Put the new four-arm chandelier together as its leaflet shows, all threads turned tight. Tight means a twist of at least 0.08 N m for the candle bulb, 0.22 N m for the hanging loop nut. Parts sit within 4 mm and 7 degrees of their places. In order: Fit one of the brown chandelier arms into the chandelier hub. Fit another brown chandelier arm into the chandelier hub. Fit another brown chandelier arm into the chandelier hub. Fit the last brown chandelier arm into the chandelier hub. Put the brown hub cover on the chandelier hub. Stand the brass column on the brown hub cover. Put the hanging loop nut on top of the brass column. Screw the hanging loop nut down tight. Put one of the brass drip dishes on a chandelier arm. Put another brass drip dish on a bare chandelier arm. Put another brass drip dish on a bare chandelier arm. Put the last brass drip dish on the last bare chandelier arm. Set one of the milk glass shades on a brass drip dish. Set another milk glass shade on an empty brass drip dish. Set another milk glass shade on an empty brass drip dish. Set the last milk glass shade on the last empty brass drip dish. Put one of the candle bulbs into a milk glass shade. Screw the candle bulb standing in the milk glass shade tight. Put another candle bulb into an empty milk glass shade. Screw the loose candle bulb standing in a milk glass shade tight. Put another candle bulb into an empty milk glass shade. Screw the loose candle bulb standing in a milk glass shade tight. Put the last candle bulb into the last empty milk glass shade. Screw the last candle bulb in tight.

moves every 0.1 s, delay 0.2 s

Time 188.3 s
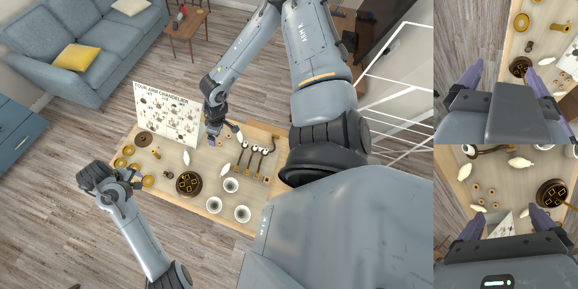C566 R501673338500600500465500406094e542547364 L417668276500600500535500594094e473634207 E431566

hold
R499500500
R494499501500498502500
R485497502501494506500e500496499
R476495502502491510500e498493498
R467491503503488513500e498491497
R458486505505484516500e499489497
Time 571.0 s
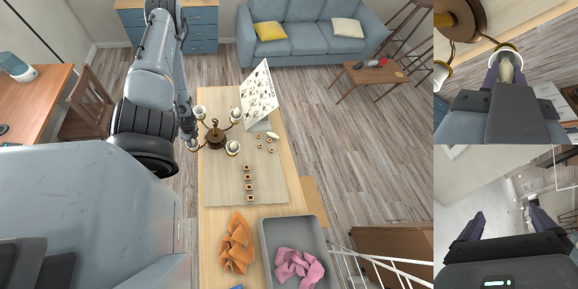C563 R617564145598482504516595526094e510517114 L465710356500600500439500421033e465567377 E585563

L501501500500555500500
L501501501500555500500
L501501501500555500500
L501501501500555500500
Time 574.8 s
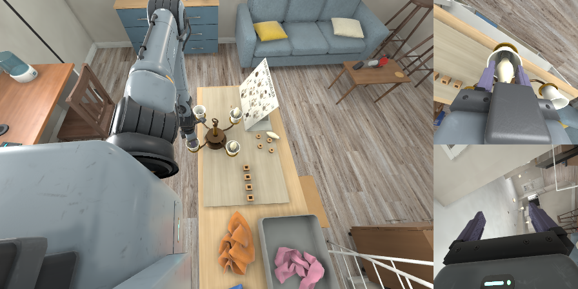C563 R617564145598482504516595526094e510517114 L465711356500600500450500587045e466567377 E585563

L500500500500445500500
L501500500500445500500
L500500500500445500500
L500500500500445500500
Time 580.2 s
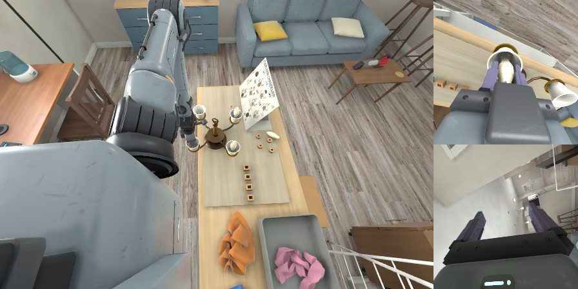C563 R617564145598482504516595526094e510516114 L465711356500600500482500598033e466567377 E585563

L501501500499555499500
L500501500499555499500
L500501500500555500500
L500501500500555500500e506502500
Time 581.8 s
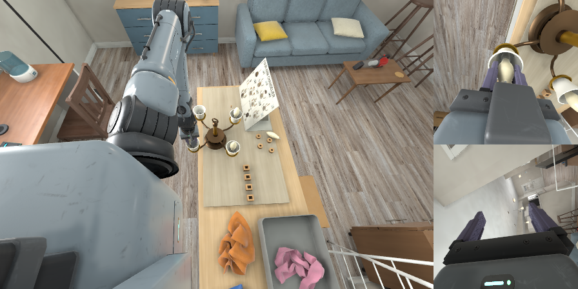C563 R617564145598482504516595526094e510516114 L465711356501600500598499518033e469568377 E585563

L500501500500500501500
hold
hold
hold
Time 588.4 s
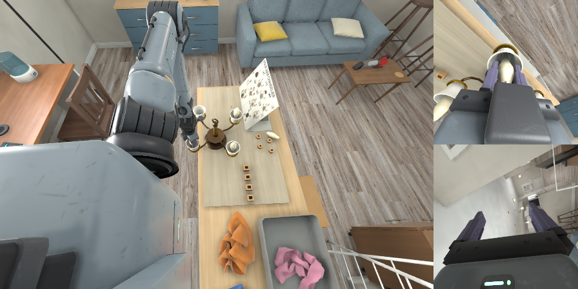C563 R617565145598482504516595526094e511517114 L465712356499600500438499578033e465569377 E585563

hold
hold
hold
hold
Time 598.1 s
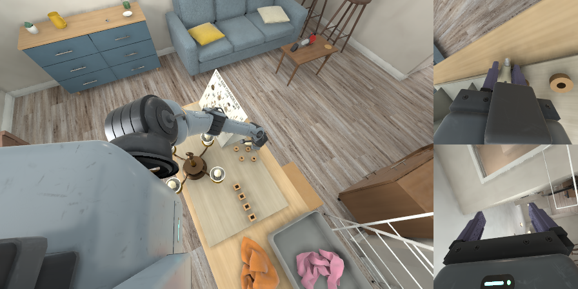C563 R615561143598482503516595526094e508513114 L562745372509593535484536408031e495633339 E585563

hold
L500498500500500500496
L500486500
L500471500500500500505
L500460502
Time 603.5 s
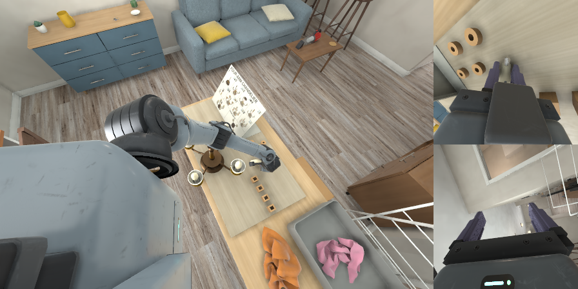C563 R611560144598482502517595525094e503513115 L570745338508593535484536408028e497637328 E585563

hold
hold
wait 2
L501500500
L501495500
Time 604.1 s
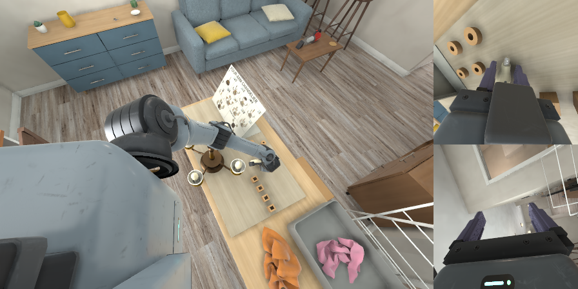C563 R611560144598482502517595525094e503513115 L570745338508593535484536408040e497637328 E585563

L500481499
L499470501500504501500
L498468502499514503500
L497473501499526506500
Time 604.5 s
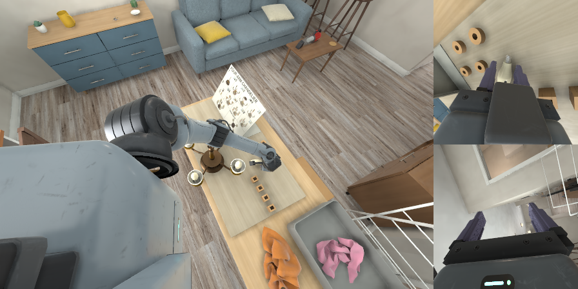C563 R611560144598482502517595525094e503513115 L570739338509593535483536408040e495637331 E585563

L497484501500536509500e499484523
L498492500500542510500
L499495500500544509500
L498497499501545508500
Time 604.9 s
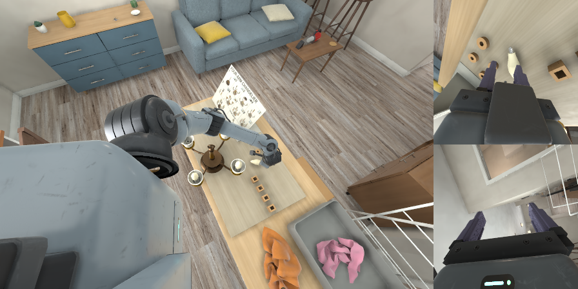C563 R611560144598482502517595525094e503513115 L569730338514594530442532425040e491632341 E585563

L498497499502545507500
L499496499502545506500
L499496500503544505500
L498497500504544504500
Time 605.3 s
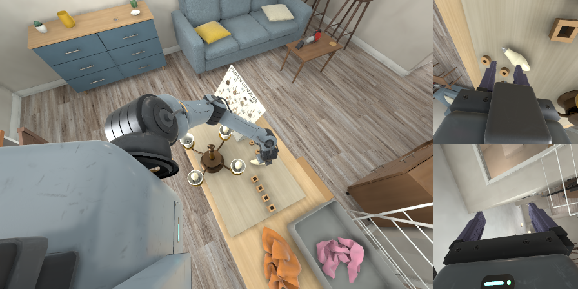C563 R611560144598482502517595525094e503513115 L568728338520596520405524481040e492625349 E585563

L498497499505545503500
L498497499505545501500
L498497499506545500500
L497497500507545500500
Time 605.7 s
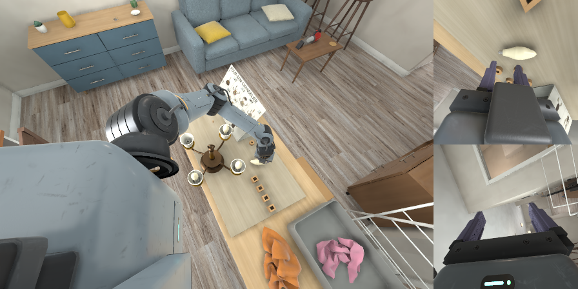C563 R611560144598482502517595525094e503513115 L568727337526596511414517548040e492618355 E585563

L497497500507545499500
L497497500507543497500
L496498500508541496500
L493498501507537496500
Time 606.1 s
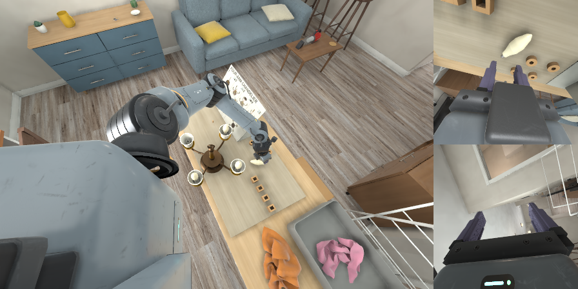C563 R611560144598482502517595525094e503513115 L566725337531595502464510593040e492611360 E585563

L487497503506528497500
L483499506504518498500
L483507505502508499500
L486512504
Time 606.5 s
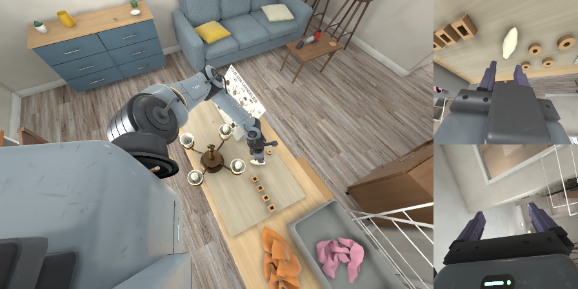C563 R611560144598482502517595525094e503513115 L562724338535593495513501599040e489606364 E585563

L493508502
hold
hold
L500500500
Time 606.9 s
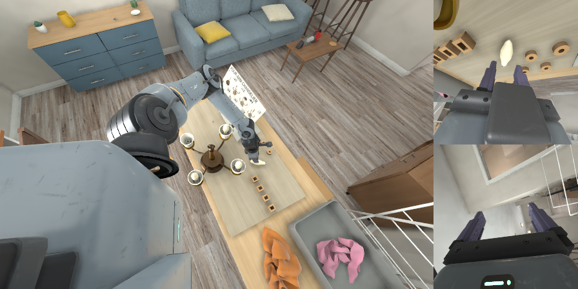C563 R611560144598482502517595525094e503513115 L557728340535593494517499599040e486606365 E585563

hold
hold
hold
L500500501
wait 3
L504514499500500500506
L507529499
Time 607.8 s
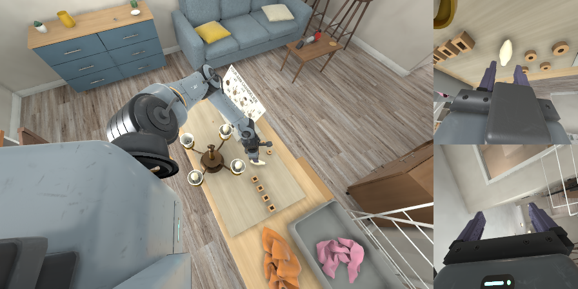C563 R611560144598482502517595525094e503513115 L557728340535593494517500599040e486606365 E585563

L507534496499500501500
L506531498
L506525500
L504519499
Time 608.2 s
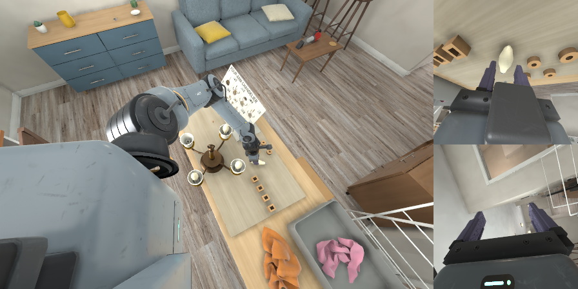C563 R611560144598482502517595525094e503513115 L560738340535594494517500599046e490614359 E585563

L502510500
hold
L500500501
hold
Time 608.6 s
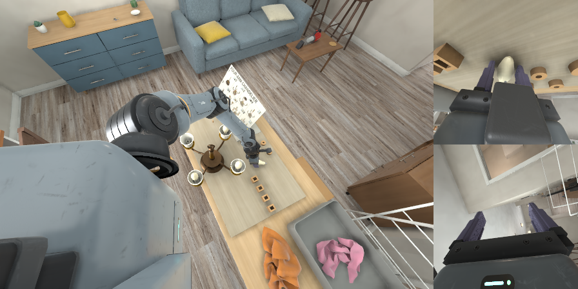C563 R611560144598482502517595525094e503513115 L561746339534594493517501599046e494620353 E585563

L500500499500500500496
hold
L500500500500500500496
hold
hold
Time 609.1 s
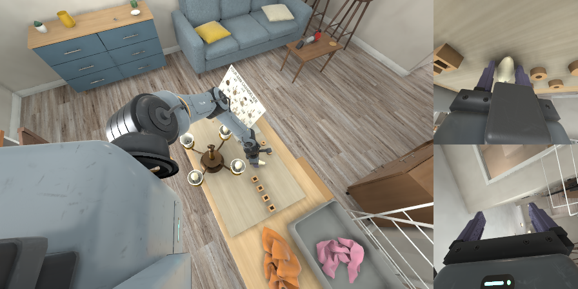C563 R611560144598482502517595525094e503513115 L561746339535594494517500599046e494620353 E585563

L500500500500500500496
hold
hold
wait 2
L500500500500500500496
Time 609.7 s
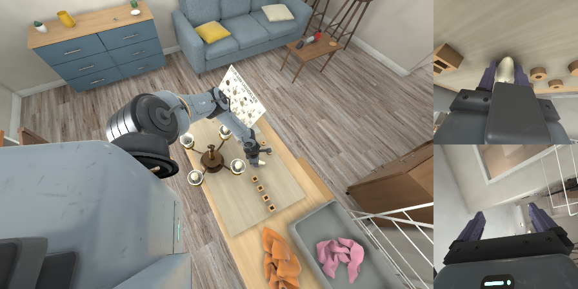C563 R611560144598482502517595525094e503513115 L561746339535594494517500599042e494620353 E585563

hold
L500500500500500500496
hold
L500498500500500500496
L500485500500500500505
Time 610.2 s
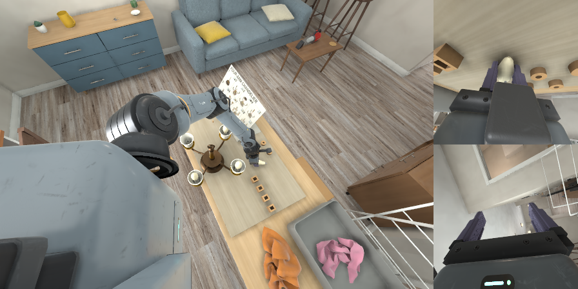C563 R611560144598482502517595525094e503513115 L561746339535594494517500599033e494620353 E585563

L500469501500498499500
L499458503497492498500
L498455502492484496500
L496462503487473494500e476477522
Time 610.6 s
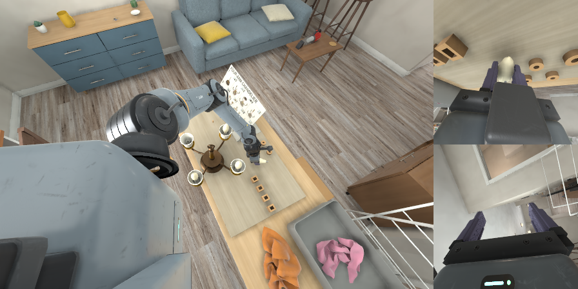C563 R611560144598482502517595525094e503513115 L561737340536593494514501599033e491615358 E585563

L496472503482466493500
L496479503479464492500
L496482504478464491500
L495484504477465492500
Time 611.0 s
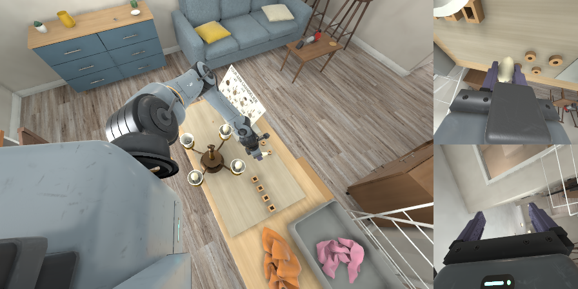C563 R611560144598482502517595525094e503513115 L560721341547588492473523593033e481605367 E585563

L494485504475466492500
L495486504473468492500
L494487505472469492500
L494487505471469492500
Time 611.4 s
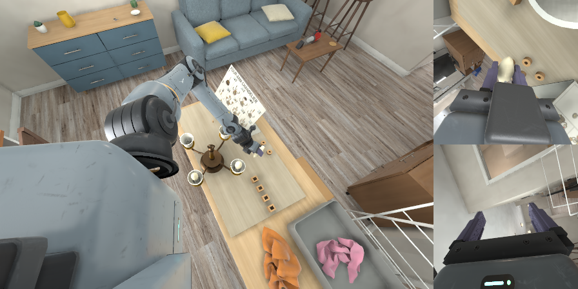C563 R611560144598482502517595525094e503513115 L558714343561578490437556553033e471602371 E585563

L494487504470470493500
L494487504469472493500
L494486505467474493500
L493486505466475493500
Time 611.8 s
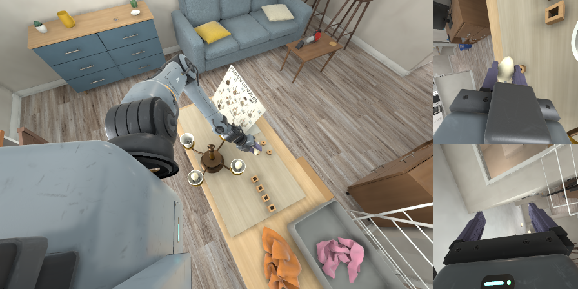C563 R611560144598482502517595525094e503513115 L555708345574566489433574491033e464601372 E585563

L493486506465476493500e492500500
L493485505464478493500
L492484506464479493500
L490483506463481494500
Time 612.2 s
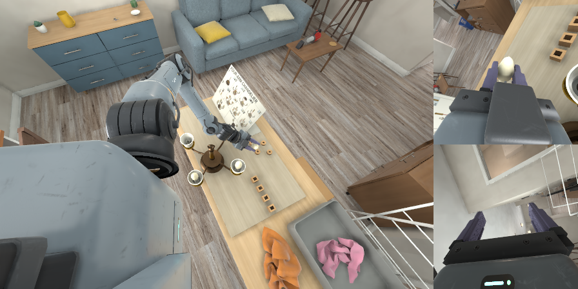C563 R611560144598482502517595525094e503513115 L552702347584552488454558433033e460600372 E585563

L489480507464484494500
L485476510470487495500
L481475512477491496500
L480479513487495497500
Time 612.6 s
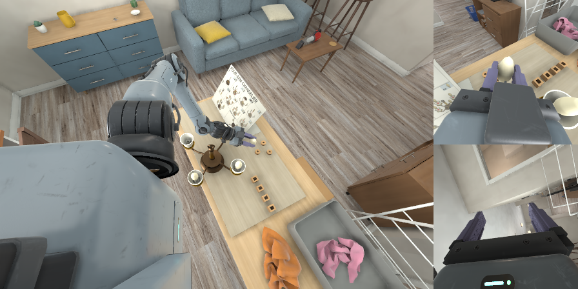C563 R611560144598482502517595525094e503512115 L547694350592538487480515403033e455600372 E585563

L481487512
L488494507
hold
hold
